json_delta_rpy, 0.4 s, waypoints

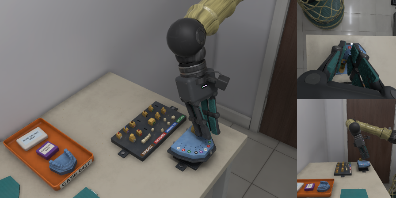R 591 -186 95, -21 31 -93, 81 58 1, 15. Base. Camera 687 355 635, 6 -77 -63, -100 -3 -6

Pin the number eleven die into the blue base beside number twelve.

{"arm": {"position": {"x": 1.1, "y": -0.8, "z": -1.5}, "rotation": {"roll": 0.0, "pitch": -0.1, "yaw": -0.1}, "grip": 0.09}, "base": {"forward": -0.2, "left": 0.0, "turn_left": 0.0}}
